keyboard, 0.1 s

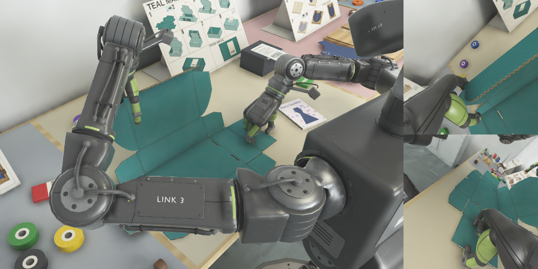R 181 670 773, -1 100 1, -75 0 -67, 29, tips 16 16 107, 16 77 107, 6 44 74, -10 40 66, -21 39 60. L -161 490 645, 15 97 -19, 63 -24 -74, 53, tips 15 -13 124, 24 -80 126, 6 -81 125, -10 -40 66, -21 -39 59. Base. Camera 669, 1 65 76, 100 -2 0

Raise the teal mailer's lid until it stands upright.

R> z3 L> d11 r2 s14 i1 e2 x1
